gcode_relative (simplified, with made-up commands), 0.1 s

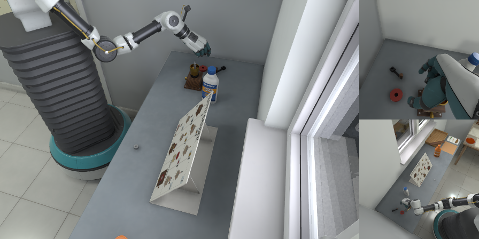R 591 -402 145, 35 17 -92, 45 -89 0, 40, tips 14 9 124, 15 84 125, 7 43 74, -10 40 66, -22 39 60. Base. Camera -44 -1269 873, 33 57 -75, 85 -52 -2

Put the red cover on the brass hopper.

G91 G1 X6.2 Y3.6 Z-11.5 A-0.7 B1.3 C3.5 S39.5
